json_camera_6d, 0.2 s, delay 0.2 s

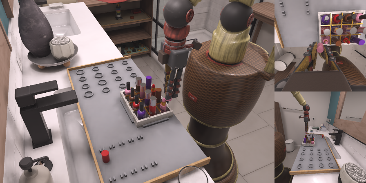R 114 -2 791, 0 79 62, -38 -57 73, 22. Base. Camera 648, 0 -78 -63
{"arm": {"position": [0.114, -0.002, 0.791], "rotation": [-0.924, 0.237, -0.300, -0.383, -0.572, 0.726], "gripper": 0.022}, "base": [0.000, 0.000, 0.000]}

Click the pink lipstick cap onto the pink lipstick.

{"arm": {"position": [0.101, -0.012, 0.813], "rotation": [-0.924, 0.238, -0.300, -0.383, -0.581, 0.718], "gripper": 0.012}, "base": [0.000, 0.000, 0.000]}
